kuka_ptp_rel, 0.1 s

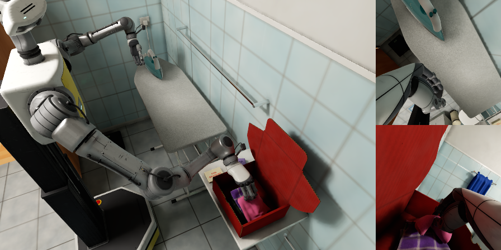R joints 35 36 -48 67 -6 -105 125, 668 -506 97, 11 -49 -86, -7 -87 49, 0, tips 18 45 133, 25 60 135, 6 59 135, -11 54 132. L joints 8 70 5 100 102 -98 107, 503 483 261, 0 -93 -38, 1 -38 93, 22, tips 15 -31 134, 25 -69 136, 7 -70 135, -11 -70 131. Torso joints 897. Base. Camera 283 -881 999, 24 67 -70, 92 -39 -6

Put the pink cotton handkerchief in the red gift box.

R: PTP_REL {A1 -0.59, A2 0.22, A3 0.60, A4 1.47, A5 0.61, A6 0.57, A7 -0.77}
L: GRIP(21.9)
